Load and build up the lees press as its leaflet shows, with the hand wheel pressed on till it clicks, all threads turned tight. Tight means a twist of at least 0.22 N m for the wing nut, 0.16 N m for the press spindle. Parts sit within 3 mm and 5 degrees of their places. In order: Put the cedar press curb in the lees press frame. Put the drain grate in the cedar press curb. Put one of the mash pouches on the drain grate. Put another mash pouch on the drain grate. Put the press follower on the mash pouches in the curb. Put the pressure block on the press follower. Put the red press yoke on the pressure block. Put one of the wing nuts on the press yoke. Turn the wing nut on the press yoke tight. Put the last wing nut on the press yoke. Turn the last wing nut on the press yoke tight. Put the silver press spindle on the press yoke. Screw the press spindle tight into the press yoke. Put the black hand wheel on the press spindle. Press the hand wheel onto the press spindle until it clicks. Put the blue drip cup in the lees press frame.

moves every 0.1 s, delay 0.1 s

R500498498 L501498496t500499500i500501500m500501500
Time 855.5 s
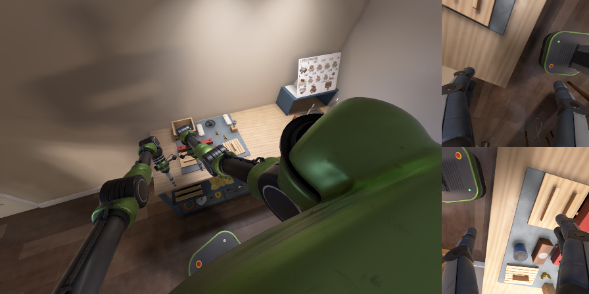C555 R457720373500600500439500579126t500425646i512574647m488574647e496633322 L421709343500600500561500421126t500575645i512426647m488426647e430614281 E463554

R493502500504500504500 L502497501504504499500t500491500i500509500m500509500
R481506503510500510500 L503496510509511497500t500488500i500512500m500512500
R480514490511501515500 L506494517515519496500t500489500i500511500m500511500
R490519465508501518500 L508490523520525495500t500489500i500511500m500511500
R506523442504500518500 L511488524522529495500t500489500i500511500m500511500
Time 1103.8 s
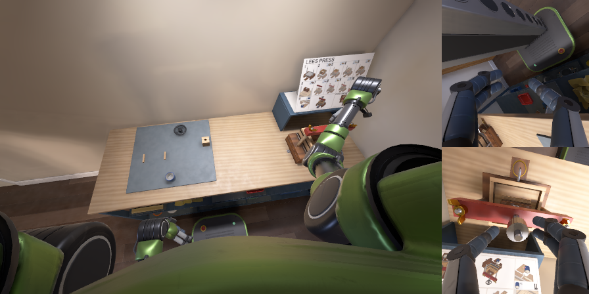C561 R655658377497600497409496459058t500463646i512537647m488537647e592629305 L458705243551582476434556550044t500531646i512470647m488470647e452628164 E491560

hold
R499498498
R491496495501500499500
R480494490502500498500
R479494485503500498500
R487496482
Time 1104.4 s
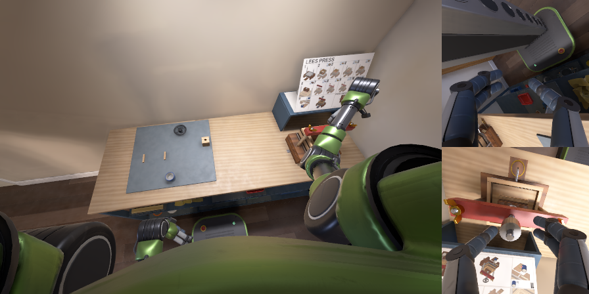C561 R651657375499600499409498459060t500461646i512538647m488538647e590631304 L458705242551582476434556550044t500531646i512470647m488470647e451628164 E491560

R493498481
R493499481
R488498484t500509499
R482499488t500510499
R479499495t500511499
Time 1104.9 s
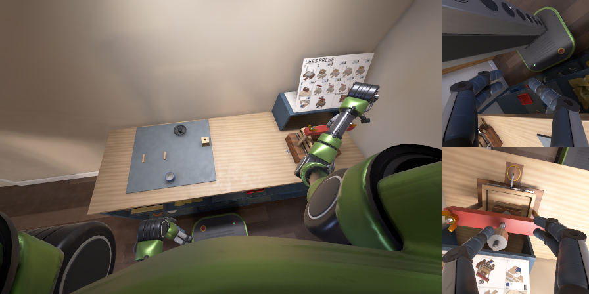C561 R647657368499600500408500460065t500456646i512538647m488538647e586637298 L458705243551582476434556550044t500531646i512470647m488470647e451628164 E491560

R478499503t500510499
R480499512
R485500517
R493501519t500499501
R500500519t500496501
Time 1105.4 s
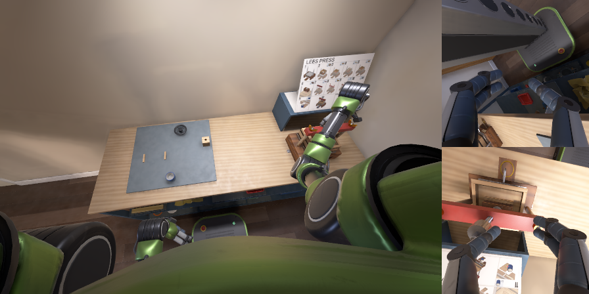C561 R640657371499600500409500460054t500467644i512538647m488538647e583639298 L459705243552582476434556550044t500531646i512470647m488470647e452628164 E491560

R507499516500500500500t500494501
R513499512t500493501
R518500506t500492501
R521500499t500491501
R520500492t500491500
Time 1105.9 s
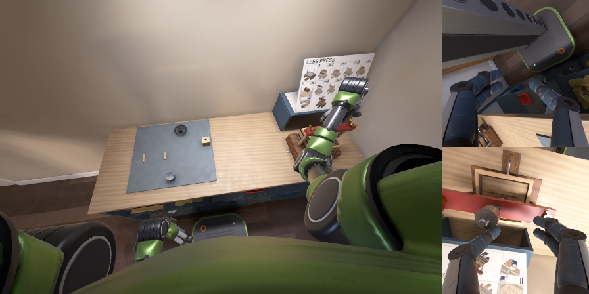C561 R644657378499600500409499459056t500465645i512538647m488538647e586635303 L459705242552582476434556550044t500531646i512470647m488470647e452628164 E491560

R517500486t500492500
R512500481
R506500479
R499499480t500503500
R494499481t500505500
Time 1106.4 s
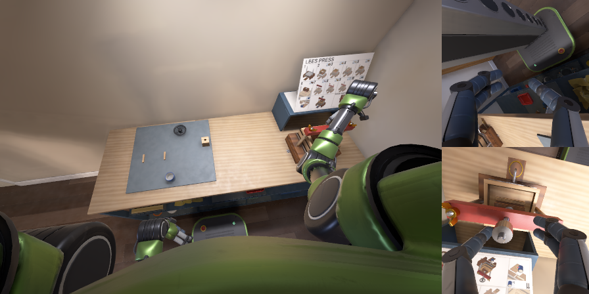C561 R649657372499600500409499459067t500454646i512538647m488538647e587635301 L458704242551582476434556550044t500531646i512470647m488470647e451628164 E491560

R489499485t500506500
R484500489t500508500
R480500496t500509500
R478500502t500510500
R479499511t500509500
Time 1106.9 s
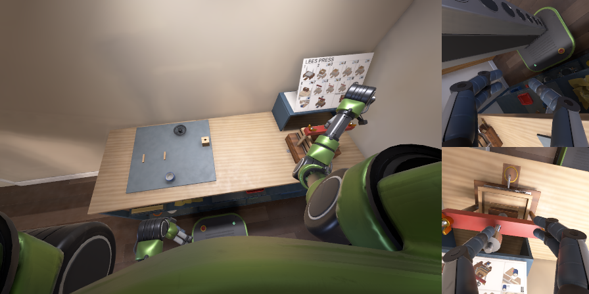C561 R644658367500600500408500460063t500458646i512538647m488538647e584639297 L458705243551582476434556550044t500531646i512470647m488470647e451628164 E491560

R483499518t500506499
R491500522
R499501521t500498500
R507500517t500497500
R513499512t500495501
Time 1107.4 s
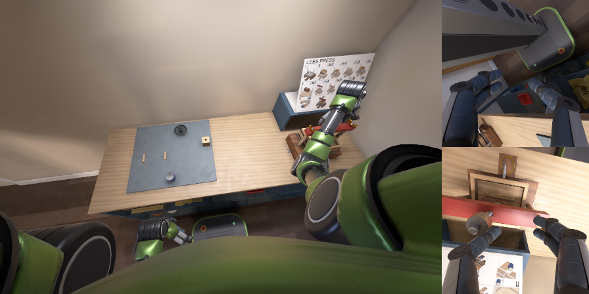C561 R640658374499600500409499460054t500467645i512538647m488538647e583638300 L459705242552582476434556550044t500531646i512470647m488470647e452628164 E491560

R517499506t500493501
R520499499t500492501
R519500492t500491501
R517500485t500492500
R512500480t500495500
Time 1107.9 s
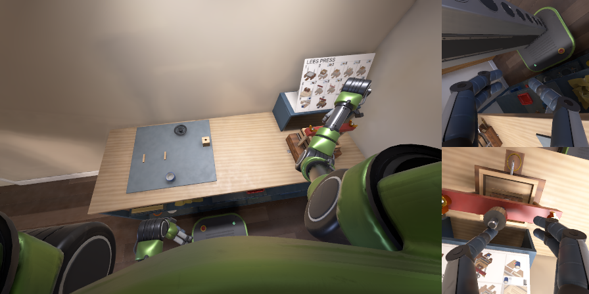C561 R647658377499600500409499458062t500459646i512538647m488538647e587634302 L459705242552582476434556550044t500531646i512470647m488470647e452628163 E491560

R507500478
R500499479t500504500
R494499481t500505500
R488499485t500507500
R483500490t500507500
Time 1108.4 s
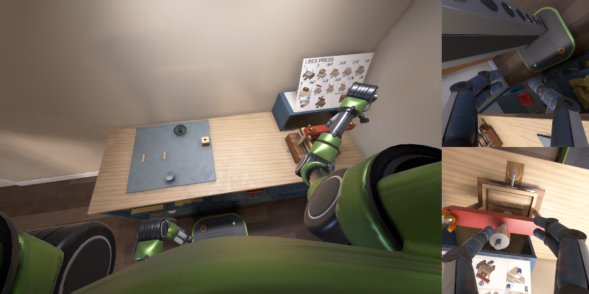C561 R648658370499600500409500459066t500455646i512538647m488538647e587637299 L458705243551582476434556550044t500531646i512470647m488470647e452628164 E491560

R480500496t500508500
R478500503t500509500
R480499511t500508499
R483499518t500505499
R491500521
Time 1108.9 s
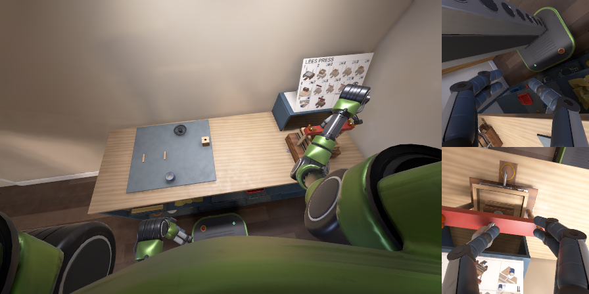C561 R641658369499600500408500460055t500466645i512538647m488538647e583640297 L458705243551582476434556551044t500531646i512470647m488470647e452628165 E491560

R499501521t500498500
R508500518t500496501
R514500513t500495501
R517499506t500493501
R519500498t500492501
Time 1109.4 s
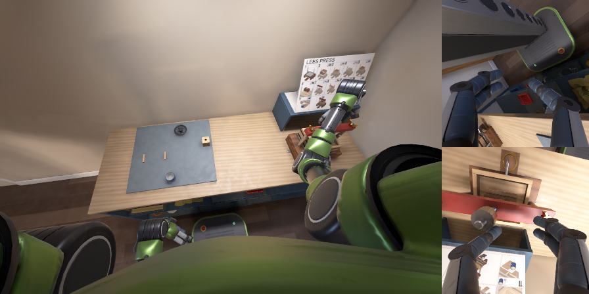C561 R642659377499600500409499459054t500467645i512538647m488538647e584636302 L459705243552582476434556550044t500531646i512470647m488470647e452628164 E491560

R519500492t500492501
R516500485t500492500
R512500480
R507500478
R500499479t500504500
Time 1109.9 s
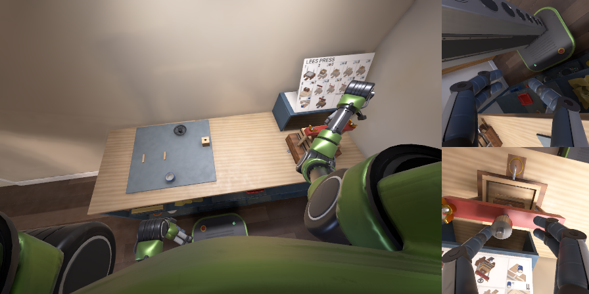C561 R649659374499600500409499459067t500454645i512538647m488538647e587635301 L458704242551582476434556550044t500531646i512470647m488470647e451628163 E491560

R494499481t500506500
R488499485t500507500
R483500490t500507500
R480500496t500508500
R478500503t500508500
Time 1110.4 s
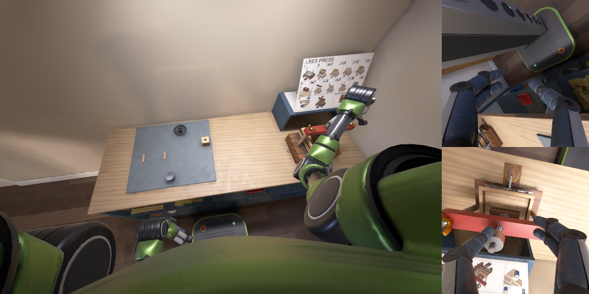C561 R646659367500600500408500460065t500456646i512538647m488538647e585639297 L458705243551582476434556550044t500531646i512470647m488470647e452628164 E491560

R479499511t500508500
R483499518
R491500521
R500501521t500498500
R508500518t500496500
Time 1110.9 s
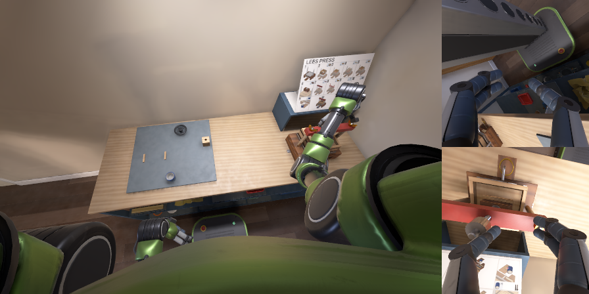C561 R640659373500600500408500460054t500467645i512538647m488538647e583639298 L459705243552582476434556550044t500531646i512470647m488470647e452628164 E491560

R514500513t500495500
R517500506t500493500
R520500499t500492501
R519499492t500491501
R517499485
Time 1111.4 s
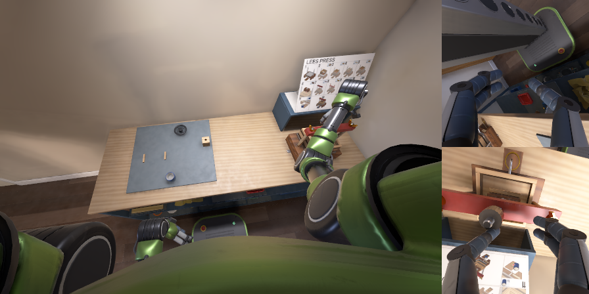C561 R645659378499600500409499459057t500464645i512538647m488538647e586635302 L459705242552582476434556550044t500531646i512470647m488470647e452628164 E491560

R517500481t500495500
R518500480
R516500492t500503500
R512501508t500504500
R506501515t500504500
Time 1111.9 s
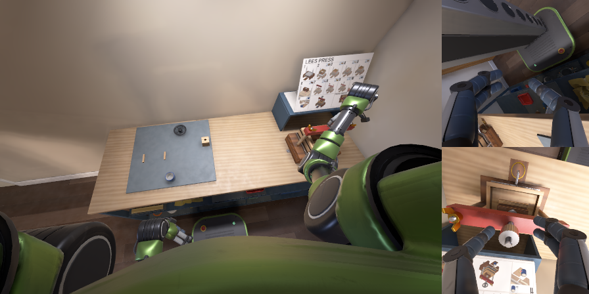C561 R653660374499600500409499459064t500457646i512538647m488538647e589634301 L458705243551582476434556551044t500531646i512470647m488470647e451628164 E491560

R502501511
hold
hold
hold
hold
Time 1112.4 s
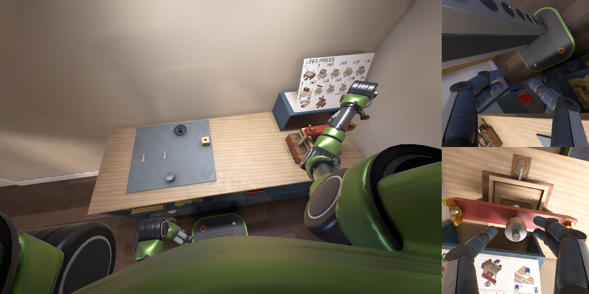C561 R654661377499600500409499459061t500460646i512538647m488538647e590632303 L458705242551582476434556550044t500531646i512470647m488470647e452628164 E491560

hold
R500499500
hold
R500499499
hold
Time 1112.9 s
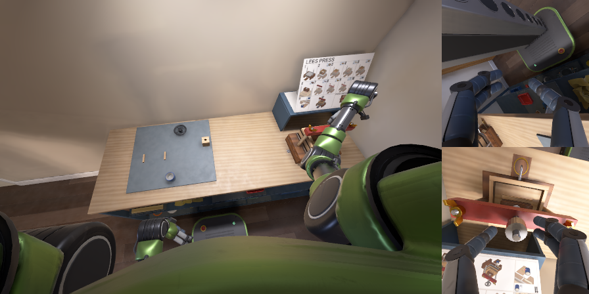C561 R654661377499600500409499459061t500460646i512538647m488538647e591631303 L458705242551582476434556550044t500531646i512470647m488470647e452628164 E491560

hold
hold
hold
R488496495
R479494490500500499500
R481495485
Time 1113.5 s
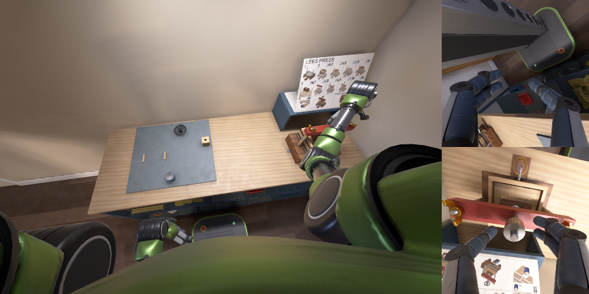C561 R652660376499600500409500459061t500460646i512538647m488538647e590632303 L458705243551582476434556550044t500531646i512470647m488470647e452628164 E491560

R490497483
R494499482t500504500
R493499482
R487499484t500509499
R482499489t500510499
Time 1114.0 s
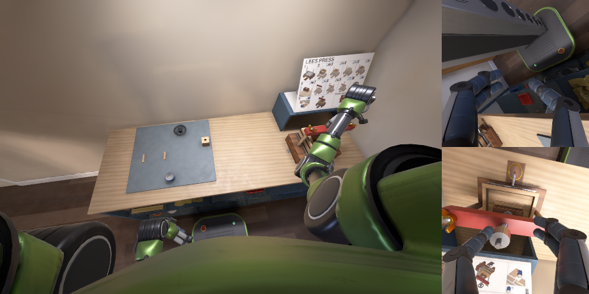C561 R648660369500600500409500460066t500455646i512538647m488538647e586637298 L458704242551582476434556550044t500531646i512470647m488470647e451628164 E491560

R479499497t500511499
R478499504
R481499512t500506499
R485500517
R493501519t500499500
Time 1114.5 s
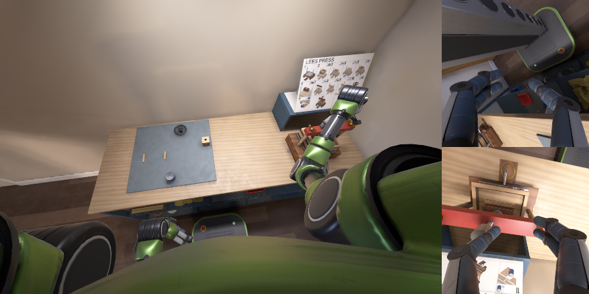C561 R641659370500600500408500460054t500467645i512538647m488538647e582640297 L459705243552582476434556550044t500531646i512470647m488470647e452628164 E491560

R500501519t500497501
R507500516t500496501
R513499512t500494501
R517499506t500492501
R519499500t500490501
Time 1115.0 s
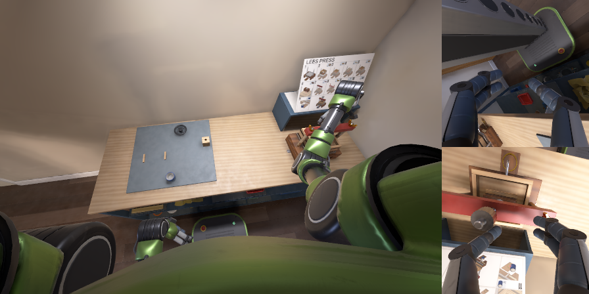C561 R642660377500600500409500459053t500468645i512538647m488538647e584636302 L459705243552582476434556550044t500531646i512470647m488470647e452628164 E491560

R519500493t500490501
R517500487t500491501
R513500482t500495500
R507500480
R501499480t500503500
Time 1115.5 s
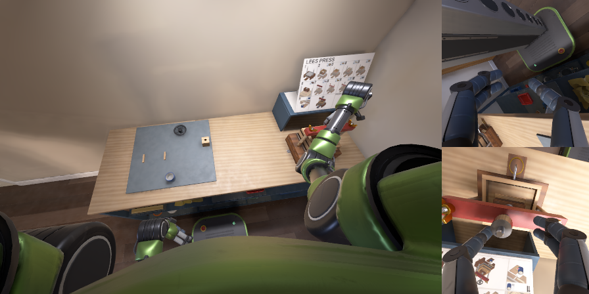C561 R649660374500600500409500459067t500454646i512538647m488538647e587635301 L458704242551582476434556550044t500531646i512470647m488470647e451628163 E491560

R496499482t500505500
R490500485t500506500
R487500487t500507500
R489500486t500509499
R495499487t500510499
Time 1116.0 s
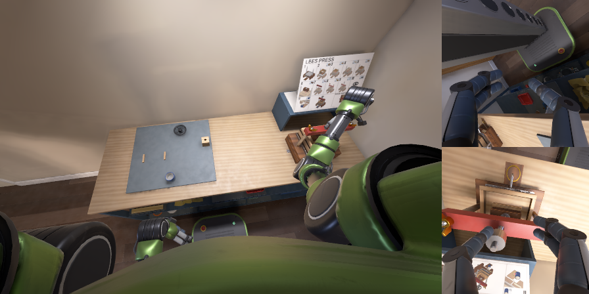C561 R647660368500600500408500460066t500455646i512538647m488538647e585639297 L458705243551582476434556550044t500531646i512470647m488470647e451628164 E491560

R508498497t500508499
R520498511t500502500
R523500527t500498501
R519502535500498500500
R511502527500492500500t500498500
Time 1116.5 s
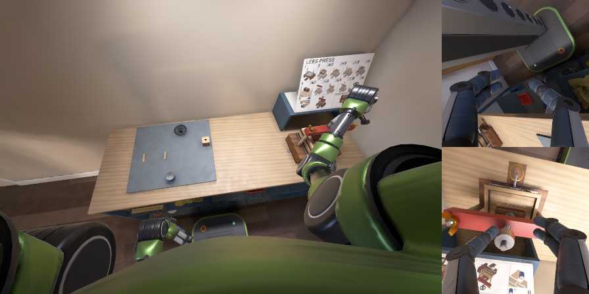C561 R653660372500600500409500459059t500462645i512538647m488538647e588636299 L458705243551582476434556550044t500531646i512470647m488470647e452628164 E491560

R503500514501485499500
R499498503501482499500
R498498499501483499500
R499498498501488500500
hold
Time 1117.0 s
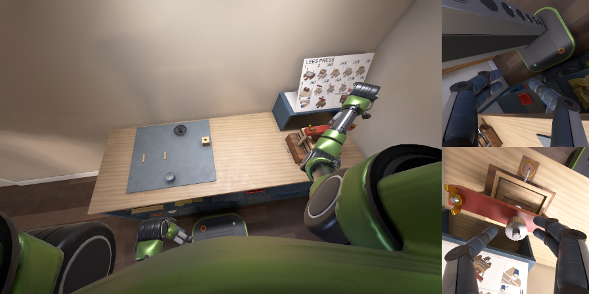C561 R654661377500600500419500441060t500461645i512538647m488538647e591633302 L458705243552582476434556550044t500531646i512470647m488470647e452628164 E491560

hold
hold
hold
hold
hold
hold
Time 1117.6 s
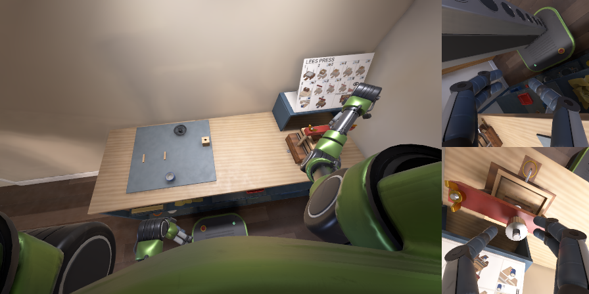C561 R654661377500600500421500438060t500461645i512538647m488538647e591633301 L458705243551582476434556550044t500531646i512470647m488470647e452628164 E491560

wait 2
Rt500505500i500495500m500495500
R498498498
Rt500505500i500495500m500495500
Rt500505500i500495500m500495500
Rt500505500i500495500m500495500
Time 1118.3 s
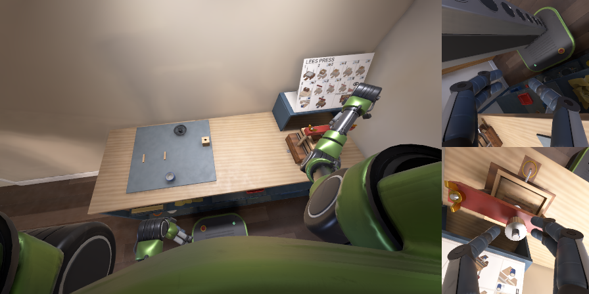C561 R654661377500600500421500438050t500466645i512533647m488533647e591633301 L458705243551582476434556550044t500531646i512470647m488470647e452628164 E491560

Rt500505500i500495500m500495500
Rt500505500i500494500m500495500
Rt500505500i500494500m500494500
Rt500505500i500494500m500494500
Rt500505500i500494500m500494500
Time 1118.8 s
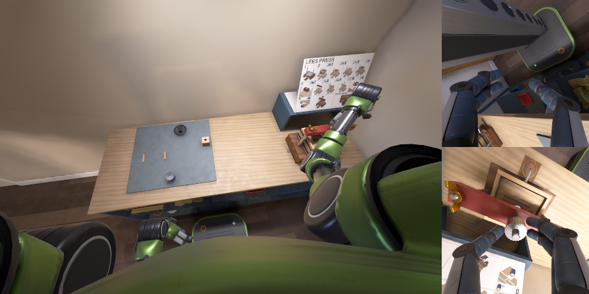C561 R654661377500600500421500438035t500474645i512525647m488525647e591633301 L458705243551582476434556550044t500531646i512470647m488470647e452628164 E491560

Rt500505500i500494500m500494500
Rt500499500i500494500m500494500
Rt500501499i500498499m500499499
Rt500513495i500490496m500491496
Rt500525490i500482493m500483493
Rt500532485i500476490m500477490
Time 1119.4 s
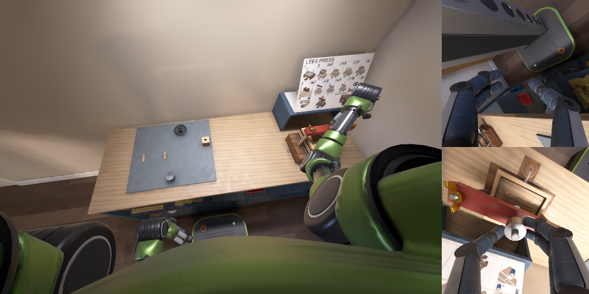C561 R654661377500600500421500438027t500476645i512520647m488520646e591633301 L458705243551582476434556550044t500531646i512470647m488470647e452628164 E491560

R499498499500504500500t500530486
R499498499500512500500i500476490m500477491
R499498498500519500500
R499498498500522499500
R499498498500523499500
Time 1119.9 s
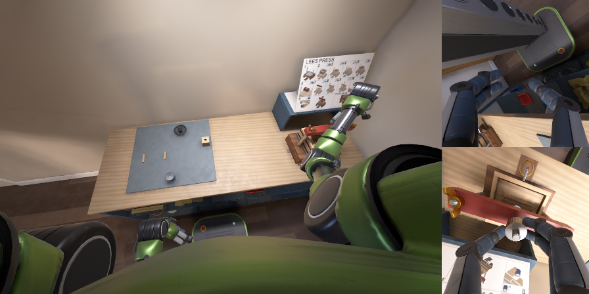C561 R654661377500600500415500448024t500479644i512520646m488520646e590632302 L458705243551582476434556550044t500531646i512470647m488470647e452628164 E491560

R499498498500523499500
R499498498500523500500
R499498498500523500500
R499498498500523500500
R499498498500523499500
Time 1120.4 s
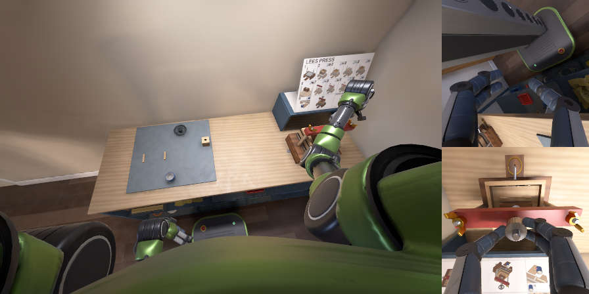C561 R654661377500600500402500481024t500479644i512520646m488520646e590630305 L458705242551582476434556550044t500531646i512470647m488470647e452628164 E491560

R499498498500523499500
R499498498500523500500
R499498498500523500500
R499498498500523500500
R499498498500523499500
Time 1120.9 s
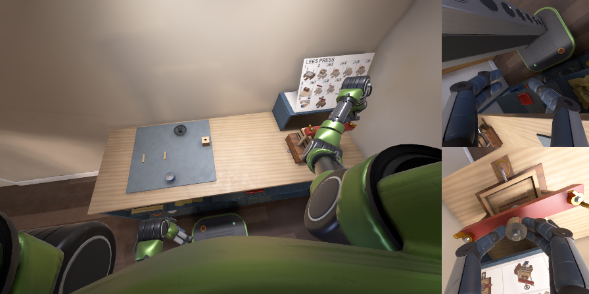C561 R654661376500600500401500517024t500479644i512520646m488520646e591626309 L458705242551582476434556550044t500531646i512470647m488470647e452628164 E491560

R499498498499523499500
R499498498499523500500
R499498498500523500500
R499498498500523500500
R499498498500523500500
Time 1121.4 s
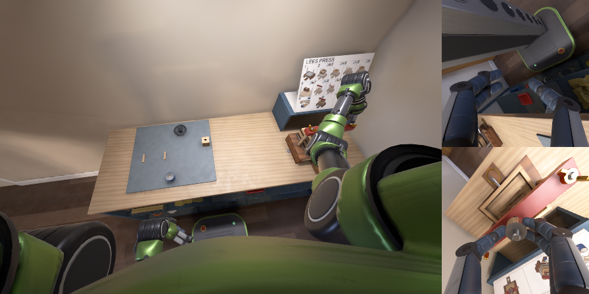C561 R654661376500600500413500550024t500479644i512520646m488520646e593620313 L458705242551582476434556550044t500531646i512470647m488470647e452628164 E491560

R499498498500523500500
R499498497500523500500
R499498497500519499500
hold
hold
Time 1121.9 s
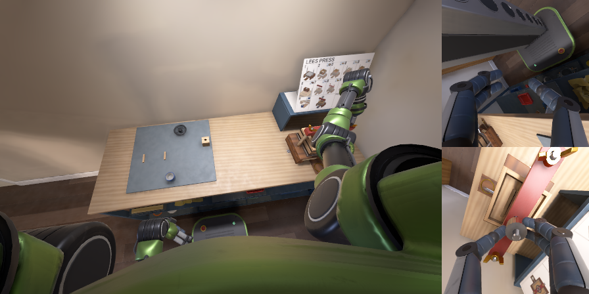C561 R654661376500600500436500577024t500479644i512520646m488520646e596613317 L458705242551582476434556550044t500531646i512470647m488470647e452628164 E491560

R499498498499501500500
hold
hold
hold
Rt500515495i500487496m500488496
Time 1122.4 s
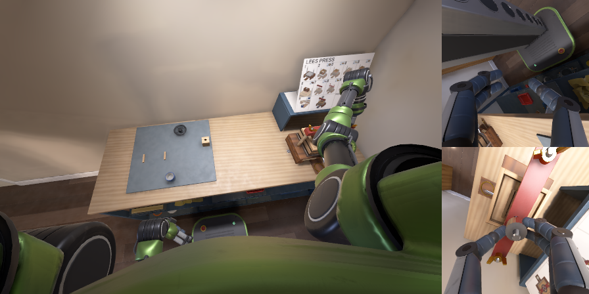C561 R654661376500600500439500579025t500478644i512520647m488520646e596611318 L458705242551582476434556550044t500531646i512470647m488470647e452628163 E491560

Rt500499500i500499500m500499500
Rt500499500i500501500m500501500
Rt500498500i500502500m500502500
Rt500497500i500503500m500503500
Rt500495500i500506500m500505500
Ri500506500m500505500
Rt500497501i500504500
Ri500501500
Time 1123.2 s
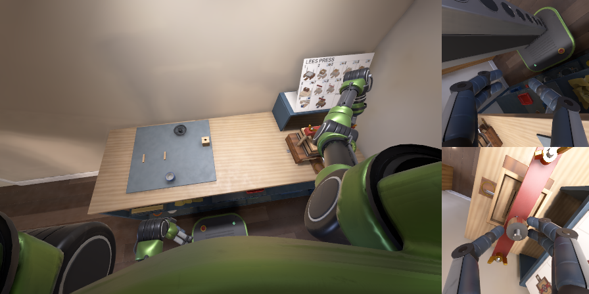C561 R654661376500600499439501579038t500472645i512528647m488527647e596611318 L458705242551582476434556550044t500531646i512470647m488470647e452628164 E491560

hold
R499498499501495500500
R499498499501486500500
R499499499500474500500
R499499499500462500500
R498499499500453500500
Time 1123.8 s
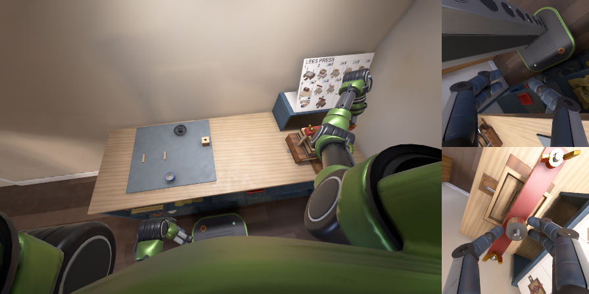C561 R654661376500600500428500569040t500471646i512528647m488528647e595615316 L458705242551582476434556550044t500531646i512470647m488470647e452628164 E491560

R499499499501448500500
R499498498501445499500
R500498498501444499500
R500498499500446499500
R500499499500449499500
